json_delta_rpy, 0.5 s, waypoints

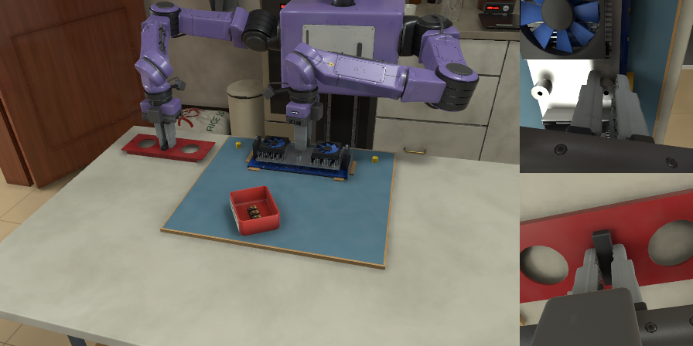R 435 -408 26, 0 0 -100, -1 -100 0, 15. L 407 -37 48, 0 -1 -100, -98 19 0, 14. Base. Camera 1385 177 610, -79 -27 -54, -29 95 -5

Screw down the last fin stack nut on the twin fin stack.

{"right": {"position": {"x": 0.2, "y": 0.1, "z": -0.1}, "rotation": {"roll": -0.1, "pitch": 0.0, "yaw": -0.3}, "grip": 0.00}, "left": {"position": {"x": -0.2, "y": 0.1, "z": 0.7}, "rotation": {"roll": 0.0, "pitch": 0.0, "yaw": -0.1}, "grip": 0.28}}
